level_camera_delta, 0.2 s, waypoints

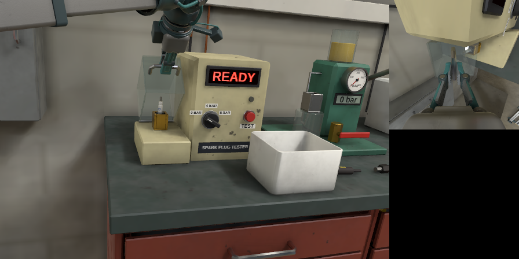R -64 86 803, -19 71 67, 19 70 -69, 9. Camera 320, 2 29 96, 100 -8 0

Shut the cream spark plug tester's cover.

R513541455508500501499
